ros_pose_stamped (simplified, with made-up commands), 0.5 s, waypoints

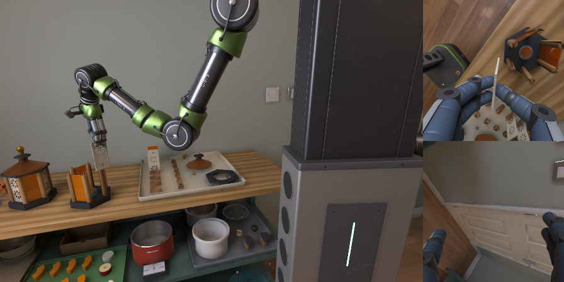R 476 -258 247, 84 -8 -53, 53 -5 84, 126, tips 0 -75 146, 12 74 147, -12 74 147. L 213 715 257, -6 -8 -100, 67 74 -10, 0, tips 0 9 145, 12 -6 146, -12 -6 146. Base. Camera -594 288 487, 96 1 -29, 0 -100 -3
right_pose: {position: {x: 0.4758, y: -0.2579, z: 0.2472}, orientation: {x: 0.649, y: 0.588, z: 0.324, w: 0.357}}
right_gripper: {position: 0.1261}
right_thumb: {thumb_x: 0.0000, thumb_y: -0.0749, thumb_z: 0.1456}
right_index: {index_x: 0.0115, index_y: 0.0737, index_z: 0.1467}
right_middle: {middle_x: -0.0115, middle_y: 0.0737, middle_z: 0.1467}
left_pose: {position: {x: 0.2133, y: 0.7146, z: 0.2566}, orientation: {x: -0.359, y: -0.932, z: 0.046, w: 0.013}}
left_gripper: {position: 0.0000}
left_thumb: {thumb_x: 0.0000, thumb_y: 0.0094, thumb_z: 0.1450}
left_index: {index_x: 0.0115, index_y: -0.0063, index_z: 0.1462}
left_middle: {middle_x: -0.0115, middle_y: -0.0061, middle_z: 0.1465}
base: {forward: 0.0000, left: 0.0000, turn_left: 0.000}

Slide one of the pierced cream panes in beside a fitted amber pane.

right_pose: {position: {x: 0.4760, y: -0.2577, z: 0.2471}, orientation: {x: 0.649, y: 0.588, z: 0.324, w: 0.357}}
right_index: {index_x: 0.0115, index_y: 0.0736, index_z: 0.1468}
right_middle: {middle_x: -0.0115, middle_y: 0.0736, middle_z: 0.1468}
left_pose: {position: {x: 0.2147, y: 0.7593, z: 0.2568}, orientation: {x: -0.328, y: -0.943, z: 0.047, w: 0.018}}
left_gripper: {position: 0.0006}
left_thumb: {thumb_x: 0.0000, thumb_y: 0.0019, thumb_z: 0.1413}
left_index: {index_x: 0.0115, index_y: -0.0002, index_z: 0.1435}
left_middle: {middle_x: -0.0115, middle_y: 0.0000, middle_z: 0.1437}
